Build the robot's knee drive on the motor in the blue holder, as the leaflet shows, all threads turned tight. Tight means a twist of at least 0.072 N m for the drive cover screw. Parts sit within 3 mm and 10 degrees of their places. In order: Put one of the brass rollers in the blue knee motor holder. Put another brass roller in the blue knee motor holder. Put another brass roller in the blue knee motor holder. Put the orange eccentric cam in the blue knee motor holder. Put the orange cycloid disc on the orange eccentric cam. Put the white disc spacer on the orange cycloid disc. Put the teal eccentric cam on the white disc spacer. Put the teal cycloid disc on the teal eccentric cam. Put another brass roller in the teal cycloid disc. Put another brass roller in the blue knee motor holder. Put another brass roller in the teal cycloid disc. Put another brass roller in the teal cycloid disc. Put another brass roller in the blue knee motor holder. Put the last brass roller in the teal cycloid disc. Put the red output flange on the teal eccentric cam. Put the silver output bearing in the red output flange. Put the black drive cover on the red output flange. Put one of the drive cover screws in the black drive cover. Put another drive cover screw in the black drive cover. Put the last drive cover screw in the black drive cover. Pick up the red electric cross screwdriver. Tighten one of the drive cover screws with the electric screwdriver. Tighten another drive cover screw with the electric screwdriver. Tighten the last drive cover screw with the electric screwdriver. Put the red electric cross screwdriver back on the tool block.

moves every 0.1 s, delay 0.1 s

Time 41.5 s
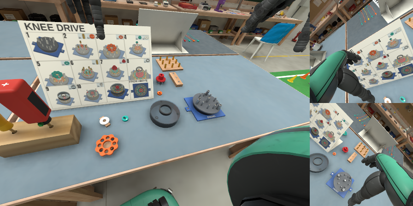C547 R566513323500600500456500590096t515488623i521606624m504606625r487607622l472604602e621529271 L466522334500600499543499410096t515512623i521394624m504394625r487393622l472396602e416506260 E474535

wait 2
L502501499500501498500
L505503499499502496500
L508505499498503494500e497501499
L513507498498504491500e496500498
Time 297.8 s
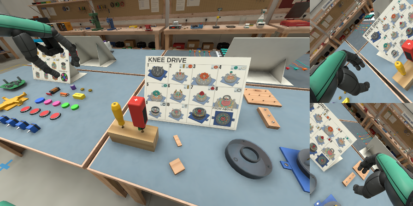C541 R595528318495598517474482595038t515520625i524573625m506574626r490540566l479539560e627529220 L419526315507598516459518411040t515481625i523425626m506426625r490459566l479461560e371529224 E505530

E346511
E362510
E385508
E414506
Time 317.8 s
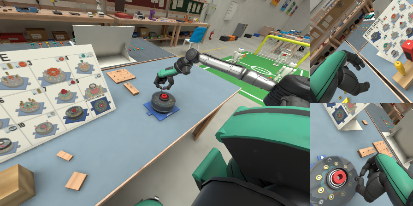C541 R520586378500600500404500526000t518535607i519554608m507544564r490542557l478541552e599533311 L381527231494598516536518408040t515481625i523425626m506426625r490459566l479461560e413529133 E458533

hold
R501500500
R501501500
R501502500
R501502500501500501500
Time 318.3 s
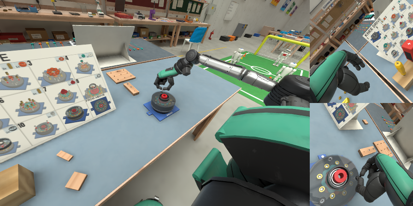C541 R521587378500600500404500526000t518535607i519554608m507544564r490542557l478541552e599533311 L381527231494598517536518408040t515481625i523425626m506426625r490459566l479461560e413529134 E458533

R500504500
R500506500t500503498i500497499
R500505500t500501500i500499500
Rt500499500i500501500
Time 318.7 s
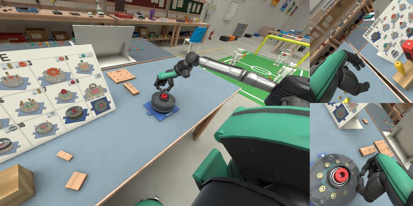C541 R521589378499600501404499526000t517536606i519554609m507544564r490542557l478541552e599533310 L381527231494598517536518408040t515481625i523425626m506426625r490459566l479461560e413529134 E458533

Rt500498500i500501499
Rt500497500i500502499
Rt500496500i500503500
Rt500495500i499506500m500500502r500500501l500499501
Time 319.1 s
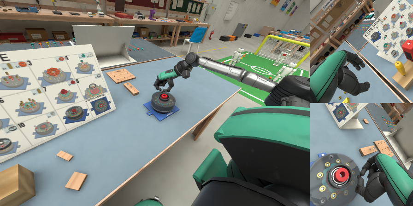C541 R521589378499600501404499526002t517533606i519556608m507544564r490542557l478541552e599533310 L381527231494598517536518408040t515481625i523425626m506426625r490459566l479461560e413529134 E458533

Rt500498500i499506500m500499505r500498503l500499504
R500499500t500501500m500500506r500499506
Rm500500506
Rt500501500m500500505r500500504l500500502
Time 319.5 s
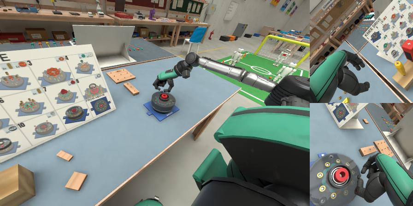C541 R521589378499600501404499526006t517532606i518562608m507544570r490540562l478540556e599533310 L381527231494598517536518408040t515481625i523425626m506426625r490459566l479461560e413529134 E458533

hold
Rr500500502l500500502
Rm499500501r500500502l501499503
Rl501499502
R500499500
R500494500m500500501
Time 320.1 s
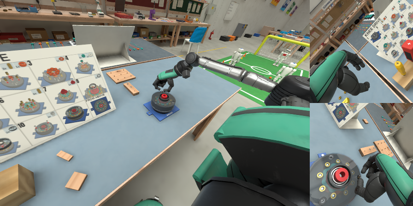C541 R521588378499600501404499526006t517532606i518562608m506543574r490540566l479539559e599533310 L381527231494598517536518408040t515481625i523425626m506426625r490459566l479461560e413529134 E458533

R497489501t500498500i500502500
R482488508
R464490515
R450493522e463502534
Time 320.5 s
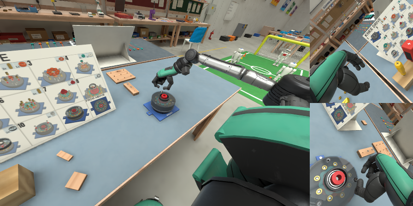C541 R513584381499600501403499526008t517530606i518564608m506543574r490540566l479539559e593534316 L381526231494598517536518408040t515481625i523425626m506426625r490459566l479461560e413529134 E458533

R443496526e454499535
R442502526500500499500
R444512524
R450523521
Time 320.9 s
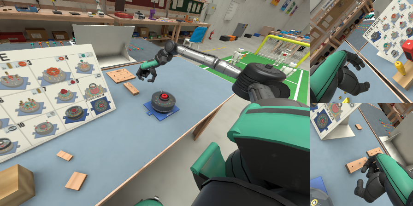C542 R492584391500600499403501526009t517530606i518564608m506543574r490540566l479539559e572534330 L381526231494598516536518408040t515481625i523425626m506426625r490459566l479461560e413529134 E458533

R459530518
R474529512
R487522506
R496512502
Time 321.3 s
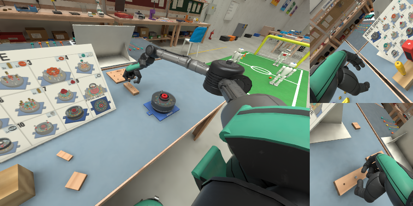C542 R477595397501600499403501526009t517530606i518564608m506543574r490540566l479539559e557538334 L381526231494598516536518408040t515481625i523425626m506426625r490459566l479461560e413529133 E458533

hold
hold
R501500500
hold
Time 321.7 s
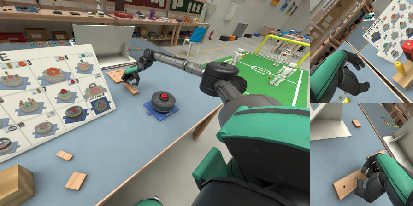C542 R476597398500600500403500526009t517530606i518564608m506543574r490540566l479539559e557539334 L381526231494598517536518408040t515481625i523425626m506426625r490459566l479461560e413529134 E458533

hold
R501503500
R501506500
R500509500
R500511500
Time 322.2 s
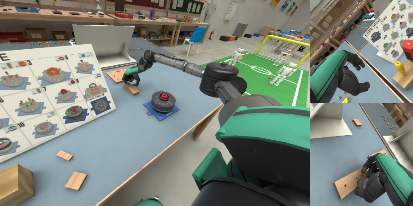C542 R476600398500600500403500526009t517530606i518564608m506543574r490540566l479539559e557540334 L381526231494598517536518408040t515481625i523425626m506426625r490459566l479461560e413529134 E458533

hold
R500502500
hold
Rt500505500i500495500
hold
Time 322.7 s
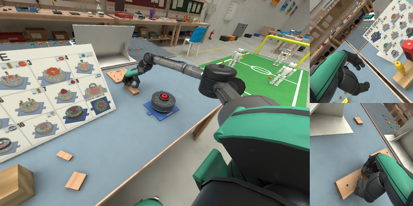C542 R476602398500600500403500526008t517531606i518563608m506543574r490540566l479539559e556540334 L381526231494598517536518408040t515481625i523425626m506426625r490459566l479461560e413529134 E458533

Ri500495500
Ri501495500
Rt500501500i501495500
Rt500501500i501495500
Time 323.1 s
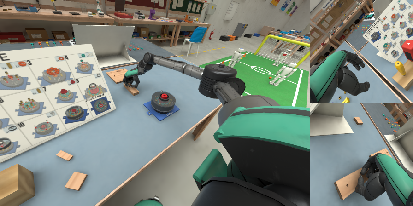C542 R476602398500600500403500526000t517535606i519556608m506543574r490540566l479539559e556540334 L381526231494598517536518408040t515481625i523425626m506426625r490459566l479461560e413529134 E458533

Rt500502500i500495500
Rt500498500i500499500
Rt500501498i500498498m500500499r500500499l500500499
Rt501503498i501497497m500500497r500500497l500500497
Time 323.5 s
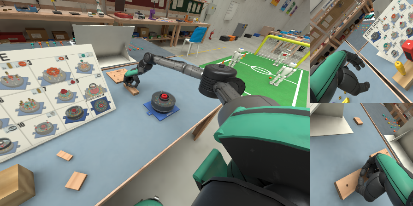C542 R476602398500600500403500526000t517535606i519554608m506543574r490540566l479539559e556540334 L381526231494598517536518408040t515481625i523425626m506426625r490459566l479461560e413529134 E458533

Rt501504498i501496498
Rm500500497r500500497
Rm500500497r500500497l501501498
Rm500500497l501501498
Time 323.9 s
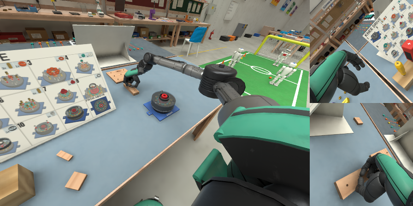C542 R476602398500600500403500526000t518535606i519554608m506543570r491540562l479540556e556540334 L381526231494598517536518408040t515481625i523425626m506426625r490459566l479461560e413529134 E458533

Rm500500497r500500497l500501498
R500498500
R500494500m500500497r499501498l500500498
R500491500
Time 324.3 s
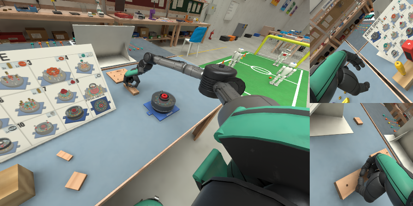C542 R476601398500600500403500526000t518535606i519554608m506543567r490540559l479541554e557540334 L381526231494598516536518408040t515481625i523425626m506426625r490459566l479461560e413529134 E458533

R500490500
R503488497m500501498r500501499l500501499
R507485492
R512477487500499500500e521488496
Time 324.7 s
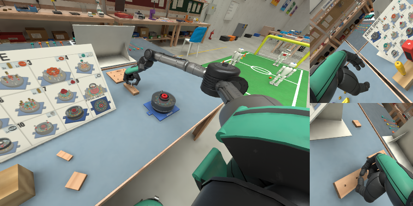C542 R478595395500600500403500526000t518535606i519554608m506544564r490542558l478541552e560538333 L381526231494598516536518408040t515481625i523425626m506426625r490459566l479461560e413529133 E458533

R517468481e528485493
R522464475499499500500
R526465470499498500500
R531474465500498500500
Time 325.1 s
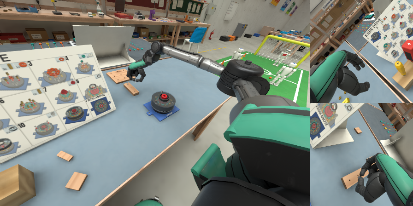C541 R486582386500600501403500524000t518535606i519554608m506544564r490542558l478541552e574533329 L381527231494598517536518408040t515481625i523425626m506426625r490459566l479461560e413529134 E458533

R535486461500498500500
R538497458499497500500
R538504456498497499500
R536509459499497499500
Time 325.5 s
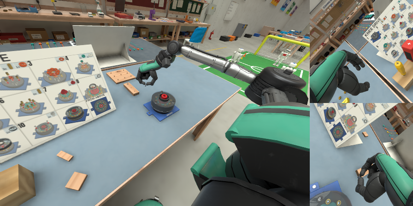C541 R502579368500600501402500521000t518535606i519554608m506544564r490542558l478541552e593533316 L381527231494598517536518408040t515481625i523425626m506426625r490459566l479461560e413529134 E458533

R532513463e531502468
R524514472499498500500e523504474
R513514485
R505511494
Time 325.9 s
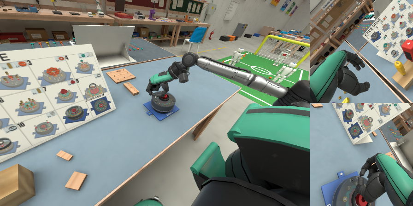C541 R512585356500600501402500519000t518535606i519554608m506544564r490542558l478541552e603534305 L381527231494598517536518408040t515481625i523425626m506426625r490459566l479461560e413529134 E458533

R502506498
R501501500499500500500
hold
hold
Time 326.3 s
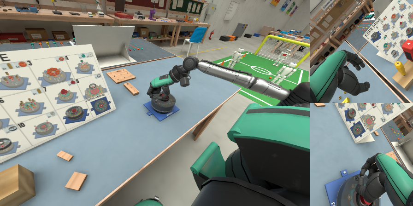C541 R513586356500600500402500519000t518535606i519554608m506544564r490542558l478541552e604534304 L381527231494598517536518408040t515481625i523425626m506426625r490459566l479461560e413529134 E458533

R500501500
R500502500
R501503500
R501503500
R500504500
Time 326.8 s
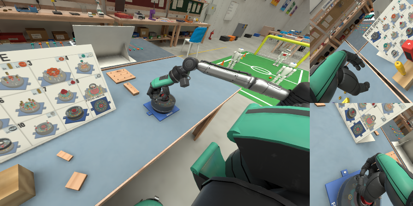C541 R513587356500600500402500519000t518535606i519554608m506544564r490542558l478541552e604534304 L381527231494598517536518408040t515481625i523425626m506426625r490459566l479461560e413529134 E458533

R500506500t500503499i500497499
R500505500t500501500i500499500
Rt500499500i500501500
Rt500498500i500501500
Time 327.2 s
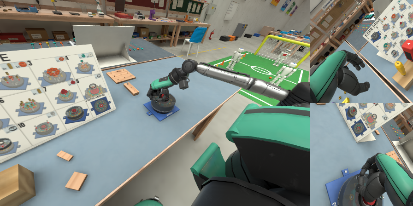C541 R513589356500600500402500519000t518535606i519554608m506544564r490542558l478541552e604534304 L381527231494598517536518408040t515481625i523425626m506426625r490459566l479461560e413529134 E458533

Rt500497500i500502500
Rt500496500i500503500
Rt500496500i500505500
Rt500498500
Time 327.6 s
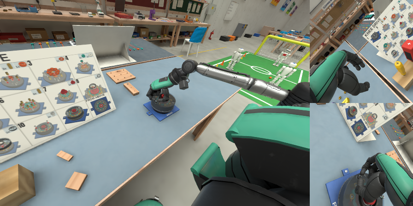C541 R513589356500600500402500519006t517531606i519559608m506544564r490542558l478541552e604534304 L381527231494598517536518408040t515481625i523425626m506426625r490459566l479461560e413529134 E458533

Rt500500501i499504500m500499504r500500502l500499502
Rm500500506l501497503
Rt500501500m500500506r500499506l501498504
Rm500500506
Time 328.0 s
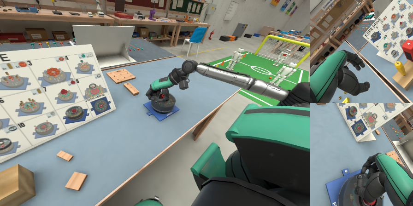C541 R513589356500600500402500519006t517531606i518562608m506544570r490541562l479539556e604534304 L381527231494598517536518408040t515481625i523425626m506426625r490459566l479461560e413529134 E458533

Rr500499505l500500502
Rm500500503r500500502l500500502
Rr500500502
R500498500m500500501l500500502
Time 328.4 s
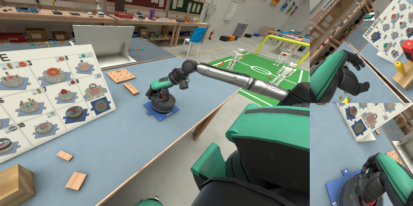C541 R513589356500600500402500519006t517532606i518562608m506544574r490540565l479539558e604534304 L381527231494598517536518408040t515481625i523425626m506426625r490459566l479461560e413529134 E458533

R500494500
R498489502t500498500i499502500
R489486512500502500500
R478486525500505500500
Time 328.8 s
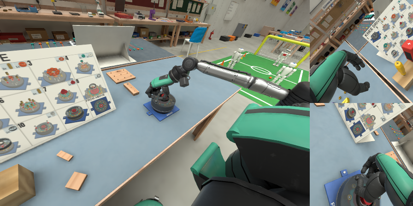C541 R511585358500600500402500520008t517530606i518563608m506544574r490540566l478539559e602534307 L381527231494598517536518408040t515481625i523425626m506426625r490459566l479461560e413529134 E458533

R468491536500507500500
R462497543500509500500
R460500547500510500500
R459500547501510500500
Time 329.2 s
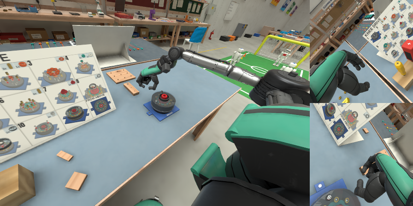C541 R496583376500600499405500531009t518530606i518564608m506544574r490540566l478539559e587533321 L381527231494598516536518408040t515481625i523425626m506426625r490459566l479461560e413529133 E458533

R459500546501509500500e450498529
R460501546501509500500e447497525
R461503545501510500500e447499519
R464509541501509500500e445503515
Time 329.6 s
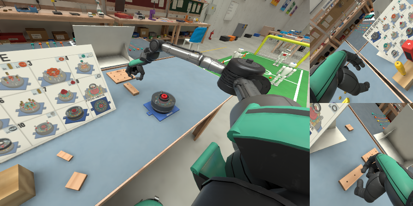C542 R476584398500600498411501546009t518530606i518564608m506544574r490540566l478539559e564533332 L381527231494598516536518408040t515481625i523425626m506426625r490459566l479461560e413529134 E458533

R473522531502506500500e456508509
R484533519502504500500
R493533510
R498523504
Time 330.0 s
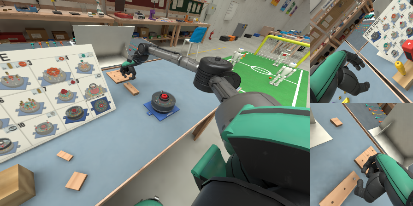C542 R470594405500600499413501550009t518530606i518564608m506544574r490540566l478539559e549537335 L381527231494598516536518408040t515481625i523425626m506426625r490459566l479461560e413529133 E458533

R500512501
R500504500
hold
hold
hold
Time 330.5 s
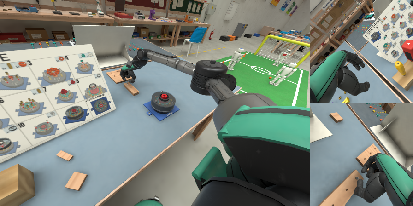C541 R470598405500600500413500550009t518530606i518564608m506544574r490540566l478539559e549539335 L381527231494598517536518408040t515481625i523425626m506426625r490459566l479461560e413529134 E458533

R500502500
R500505500
R500509500
R500511500
R500507500
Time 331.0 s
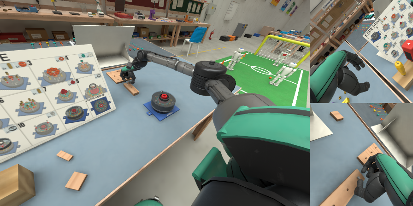C541 R470601405500600500413500550009t518530606i518564608m506544574r490540566l478539559e548540335 L381527231494598517536518408040t515481625i523425626m506426625r490459566l479461560e413529134 E458533

R501502500
hold
Rt500505500i501495499
hold
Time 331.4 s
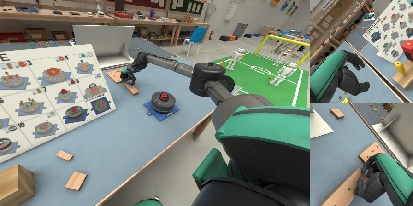C541 R470602406500600500413500550008t518531606i518563608m506544574r490540566l478539559e548541335 L381527231494598517536518408040t515481625i523425626m506426625r490459566l479461560e413529134 E458533

Ri501495500
Ri500495500
Rt500501500i500495500
Rt500501500i500495500
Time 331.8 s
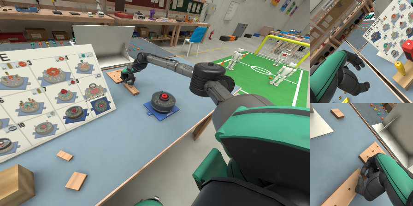C541 R470602405500600500413500550000t518535606i519556608m506544574r490540566l478539559e548541335 L381527231494598517536518408040t515481625i523425626m506426625r490459566l479461560e413529134 E458533

Rt500502500i501495500
Rt500499500i500499500
Rt500502498i500498498m500500499r500500498l501500499
Rm500500497r500500497l501500497
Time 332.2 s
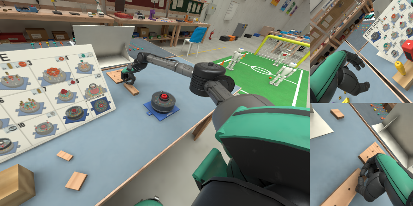C541 R470602406500600500413500550000t517535606i519554608m506544574r490540566l479539559e548541335 L381527231494598517536518408040t515481625i523425626m506426625r490459566l479461560e413529134 E458533

Rt501505498i501496498
Rt501504499m500500497r500500497l501500497
Rm500500497r500500497l500500498
Rm500500497l500500498
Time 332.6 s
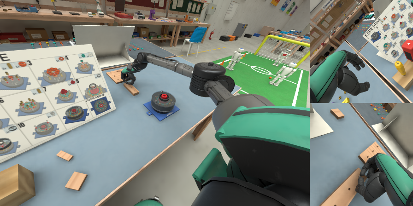C541 R470602406500600500413500550000t518535606i519554608m506544570r490540562l479539555e548541335 L381527231494598517536518408040t515481625i523425626m506426625r490459566l479461560e413529134 E458533

Rm500500497r500500497l500501498
Rm500500497
hold
R500496500m500500497r500501498l500501499
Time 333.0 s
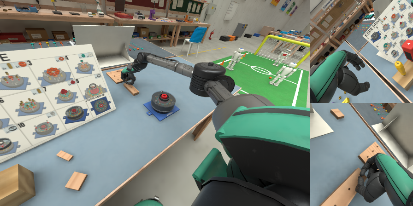C541 R470602406500600500413500550000t518535606i519554608m506544567r490540559l479540553e548541335 L381527231494598517536518408040t515481625i523425626m506426625r490459566l479461560e413529134 E458533

R500493500
R500490500
R501489499m500501500r499501499
R505484496500498500500
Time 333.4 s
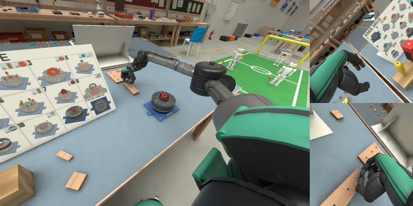C541 R470599405500600500413500550000t518535607i519554608m507544564r490541558l479541553e549539335 L381527231494598516536518408040t515481625i523425626m506426625r490459566l479461560e413529134 E458533

R512479491500495500500
R520469486500493500500e528486497
R526460482500490500500
R530454479500488500500
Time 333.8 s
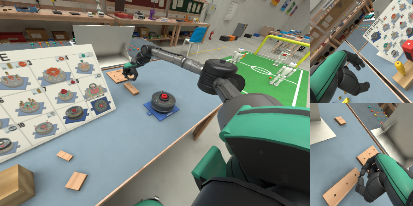C541 R478586400500600501409500541000t518535607i519554608m506545565r490542557l478541553e560534333 L381527231494598517536518408040t515481625i523425626m506426625r490459566l479461560e413529134 E458533

R532453478499488500500
R536460475499486500500
R540471471499484500500
R546484468499482500500
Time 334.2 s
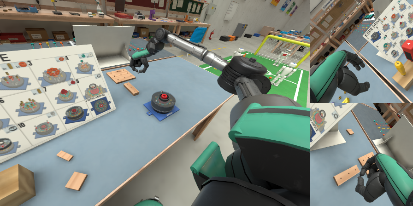C541 R491570391500600501403500524000t518535607i519554608m507545565r490542557l478541553e576531328 L381527231494598517536518408040t515481625i523425626m506426625r490459566l479461560e413529134 E458533

R550495466499481500500
R551503464498481500500
R550508464498480499500
R547517467499481499500
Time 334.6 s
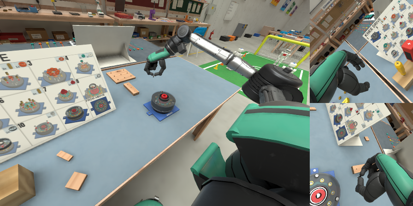C541 R512569376500600501400500497000t518535607i519554608m507545565r490542557l478541553e593532317 L381527231494598517536518408040t515481625i523425626m506426625r490459566l479461560e413529134 E458533

R544526469499483500500
R540529472499484500500e523503475
R535528476499486500500e518505479
R523524484498491500500
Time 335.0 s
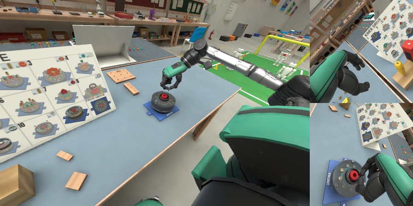C542 R530579363500600501404500473000t518535607i519554608m507545565r490542557l478541553e603533305 L382526231494598516536518408040t515481625i523425626m506426625r490459566l479461560e413529134 E458533

R512517491499495500500
R505511497499498499500
hold
hold
